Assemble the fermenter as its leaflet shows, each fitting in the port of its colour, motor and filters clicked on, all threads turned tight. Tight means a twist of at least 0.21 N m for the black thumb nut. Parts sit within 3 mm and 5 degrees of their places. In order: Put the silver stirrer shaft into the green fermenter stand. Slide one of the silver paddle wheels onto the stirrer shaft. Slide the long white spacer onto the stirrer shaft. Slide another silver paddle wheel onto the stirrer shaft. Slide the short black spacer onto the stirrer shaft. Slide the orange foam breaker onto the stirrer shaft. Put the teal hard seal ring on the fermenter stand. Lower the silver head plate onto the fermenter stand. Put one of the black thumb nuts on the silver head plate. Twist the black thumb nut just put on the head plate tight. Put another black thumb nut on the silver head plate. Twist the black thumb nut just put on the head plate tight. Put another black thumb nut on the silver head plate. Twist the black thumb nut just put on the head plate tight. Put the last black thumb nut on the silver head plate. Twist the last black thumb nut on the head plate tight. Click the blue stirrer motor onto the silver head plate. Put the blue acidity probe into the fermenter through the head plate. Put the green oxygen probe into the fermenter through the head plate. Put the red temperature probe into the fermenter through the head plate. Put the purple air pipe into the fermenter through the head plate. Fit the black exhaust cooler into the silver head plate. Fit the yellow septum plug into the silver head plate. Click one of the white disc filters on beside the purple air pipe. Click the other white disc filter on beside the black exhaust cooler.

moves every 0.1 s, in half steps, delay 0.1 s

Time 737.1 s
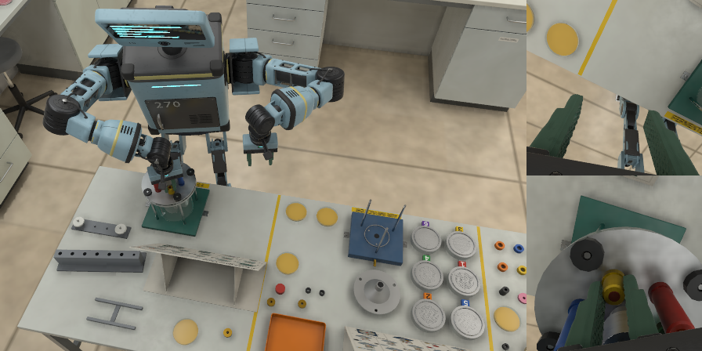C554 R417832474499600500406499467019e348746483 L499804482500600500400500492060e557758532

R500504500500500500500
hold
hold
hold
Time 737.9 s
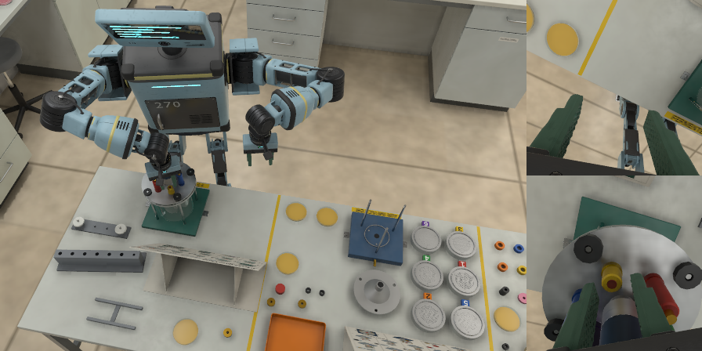C554 R415822473500600500405500469032e343741485 L499804482500600500400500492060e557758532

R422456478500520500500e426480529
R405494472500524500500e416504527
R401530471502526501500e421520522
R409552472499524502500e437530517
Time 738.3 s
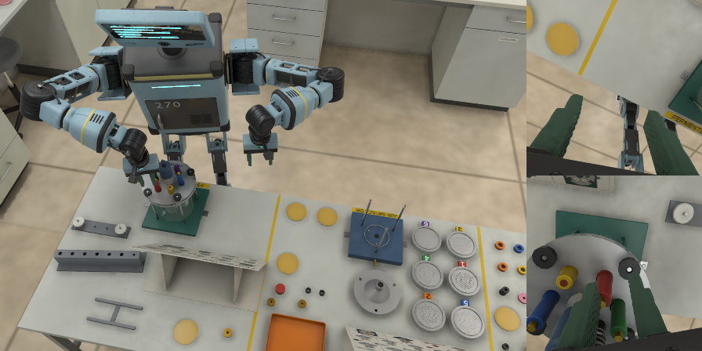C554 R396819468501600500401501486028e326740492 L499804482500600500400500492060e557758532

R422572478499522502500e449540509
R432580481500518500500e457544506
R437592483502516501500e460564501
R444594482499514502500e464570501
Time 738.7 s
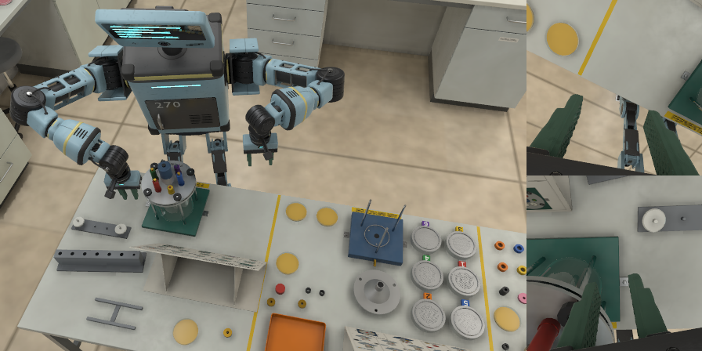C554 R380836463500600501400500500028e316751493 L499804482500600500400500492060e557758532

R449598487499514502500e468578502
R451598486500514500500
R454598489500512500500
R459590489497510501500e481564507
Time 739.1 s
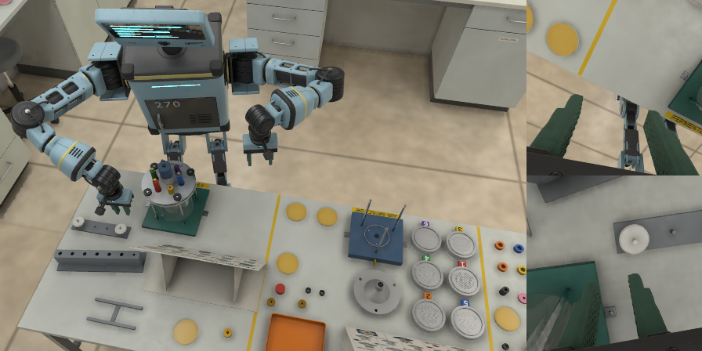C554 R370857460500600501401500510028e311766493 L499804482500600500400500492060e557758532

R467574491498508499500
R477552493500506500500
R489524495
hold
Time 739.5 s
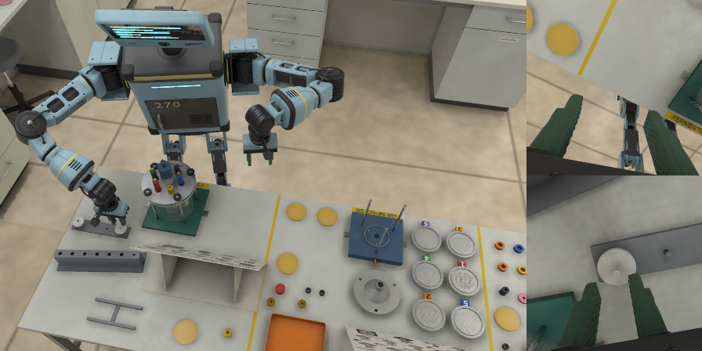C554 R364869459500600501401500515028e309775494 L499804482500600500400500492060e557758532

R500500500
hold
R498502499
R497514496
R494528495
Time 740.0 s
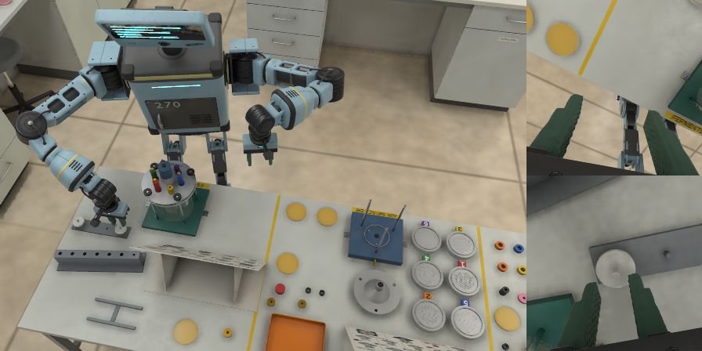C554 R364870459500600500401500515028e309776494 L499804482500600500400500492060e557758532

R495532497
R498528499
R502516501
R502506501
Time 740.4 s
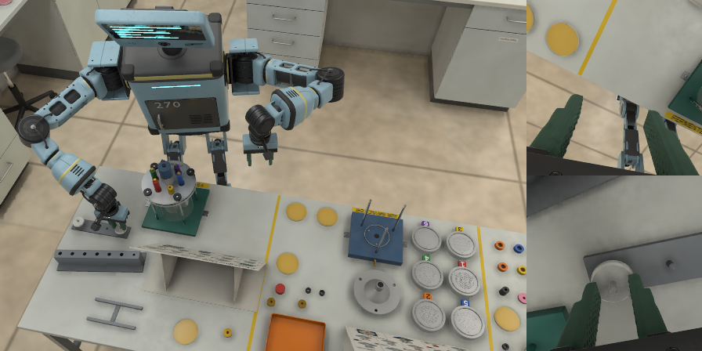C554 R363876458500600500401500515028e310778493 L499804482500600500400500492060e557758532

hold
R500500500498502499472
hold
R500500500500500500500
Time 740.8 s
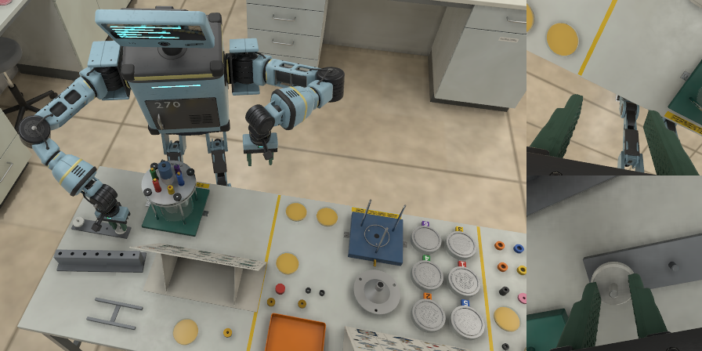C554 R363876458500600500401500515028e310779493 L499804482500600500400500492060e557758532

hold
hold
hold
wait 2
R500472500
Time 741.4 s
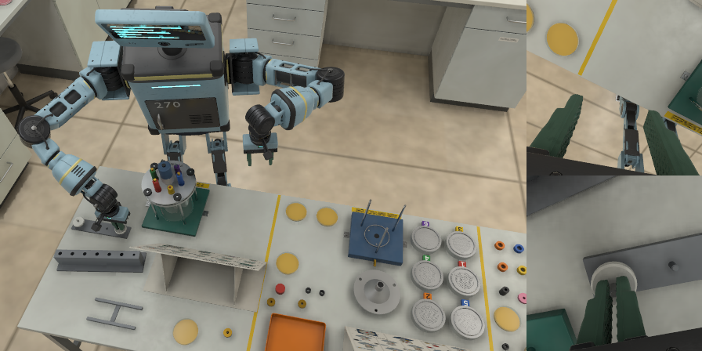C554 R363876458500600500401500515007e310779493 L499804482500600500400500492060e557758532

R502440501
R509416504e487454509
R518406513e491448509
R531404519e495452506
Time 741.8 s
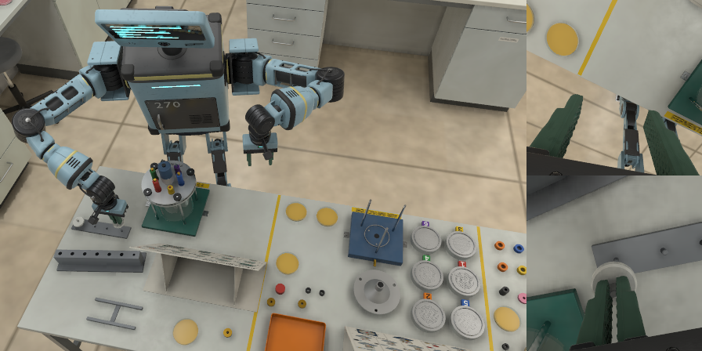C554 R366860459500600499401500515007e307770496 L499804482500600500400500492060e557758532

R537406524e501456503
R542408529e507456499
R543404525e512456499
R544406528503502499500e513454500
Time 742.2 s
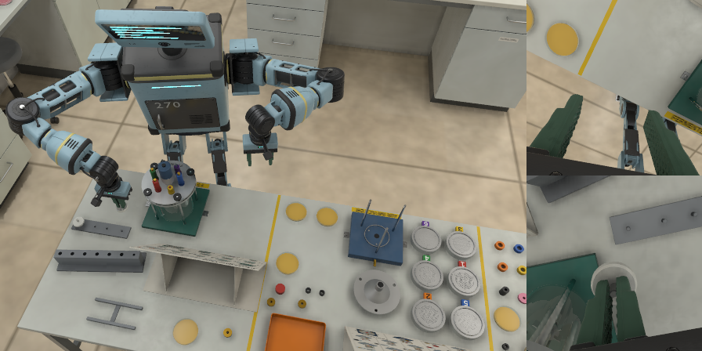C554 R374839465500600499401500515007e308760496 L499804482500600500400500492060e557758532

R546408529e519452498
R550410530e524452496
R551416533e529454494
R556418536
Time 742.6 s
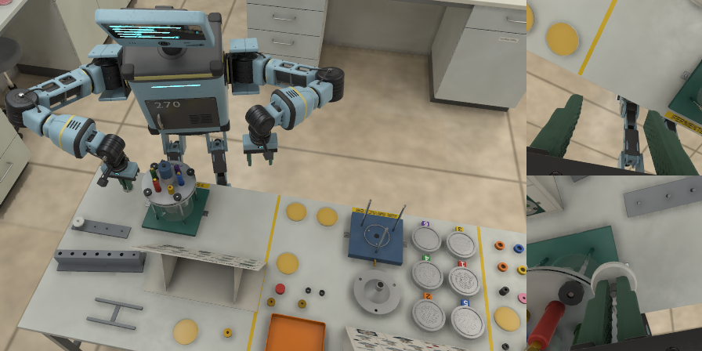C554 R385819472500600500401500516007e313750496 L499804482500600500400500492060e557758532

R561424540500502500500
R565424540
R566430542
R574452549e565456489
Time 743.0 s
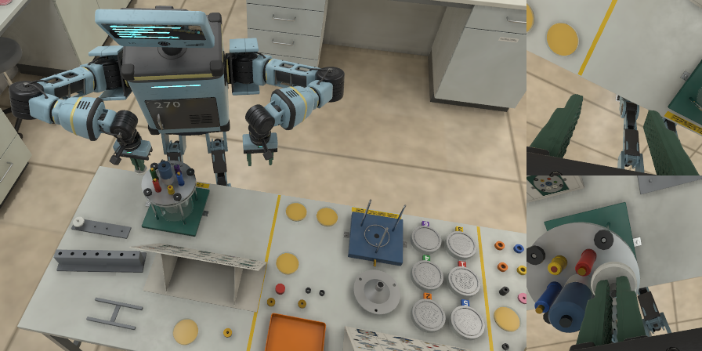C554 R398803481500600499401500517007e323740493 L499804482500600500400500492060e557758532

R583476553e576462485
R585496554503502499500e586472483
R582510552
R561522540
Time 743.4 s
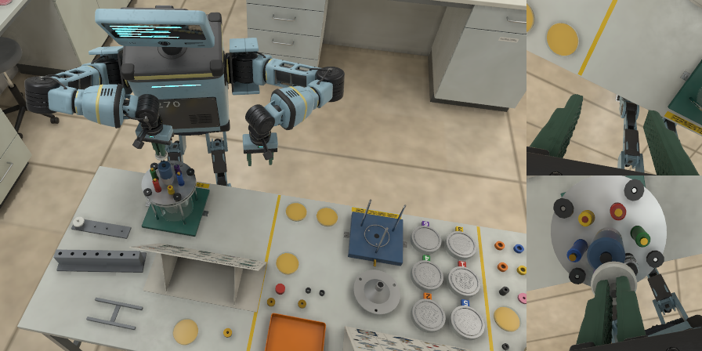C554 R414801491499600500402499518007e336734491 L499805482500600500400500492060e557758532

R540526528
R516518512
hold
R500502500
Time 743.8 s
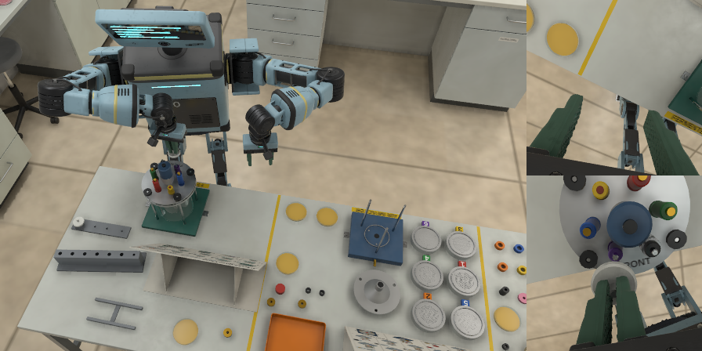C554 R422805496500600500402500518007e347734488 L499804482500600500400500492060e557758532

hold
R500504500
R498522499499500502500
R497542496497500501500
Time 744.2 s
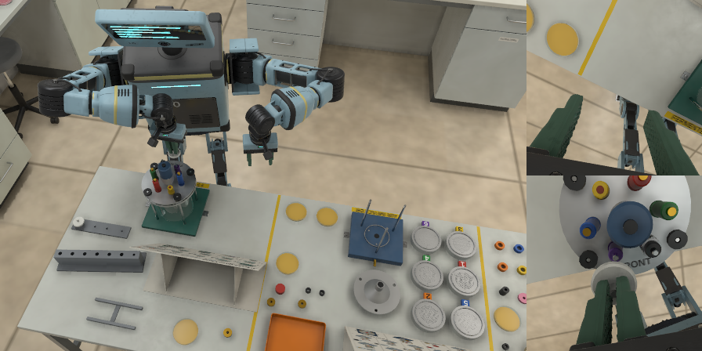C554 R422806496500600500402500518007e347734488 L499804482500600500400500492060e557758532

R495548496497500501500
R495544497
R498536499499500502500
R500526500
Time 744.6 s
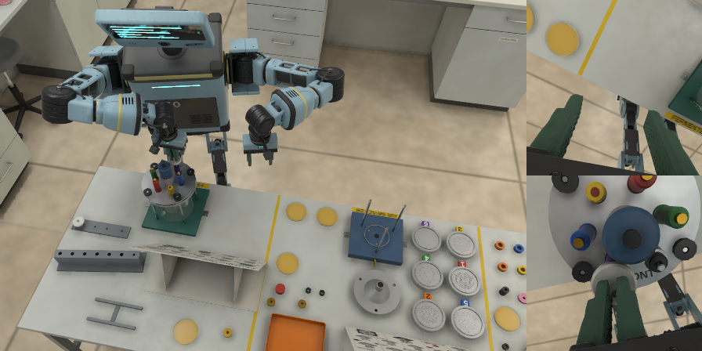C554 R421816495499600499402499518007e349739485 L499804482500600500400500492060e557758532

R500522500
R500522500
R500522500e505502498
R498528499e506506496
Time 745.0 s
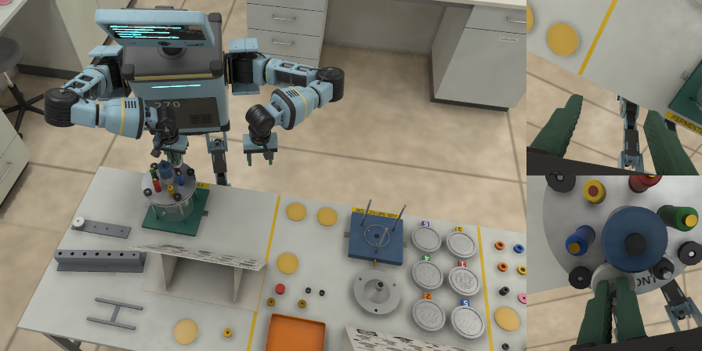C554 R421819495499600499402499518007e350740485 L499804482500600500400500492060e557758532

hold
hold
hold
hold
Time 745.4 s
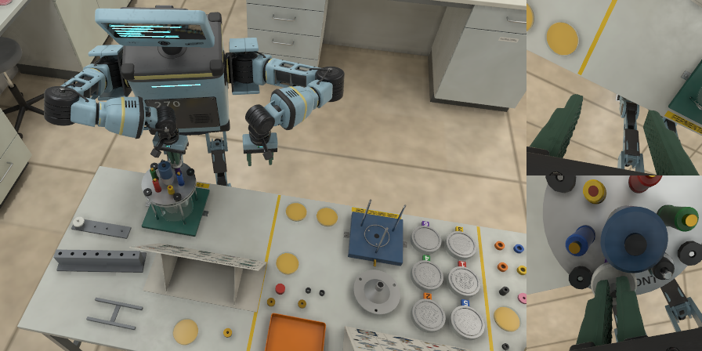C554 R421819495499600499402499518007e350739485 L499805482500600500400500492060e557758532

R498520499
R498510499
R498500499
R498492499
hold
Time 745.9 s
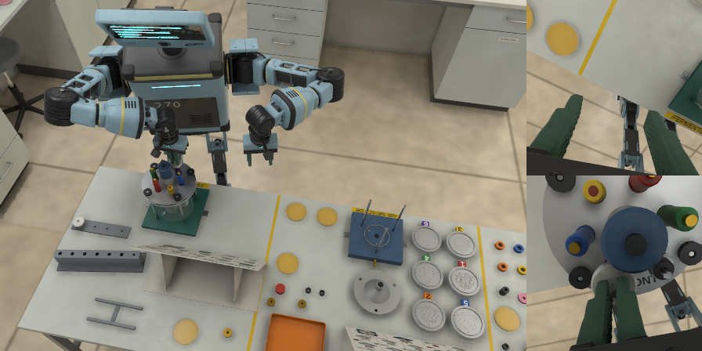C554 R421819495499600499402499518007e349740485 L499805482500600500400500492060e557758532

R500494500
hold
hold
R498506499
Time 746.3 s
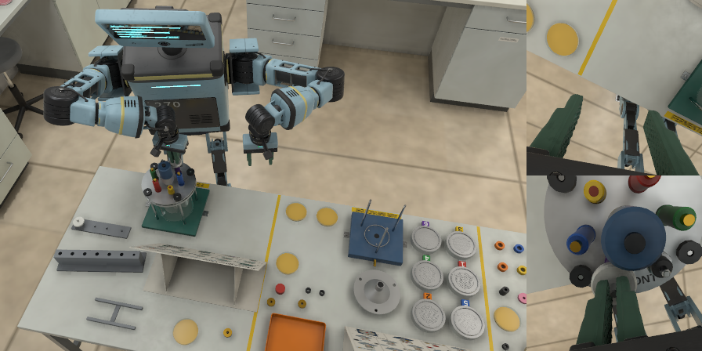C554 R421818495499600499402499518007e349739485 L499804482500600500400500492060e557758532

R498512499
hold
hold
R498504499500500500513
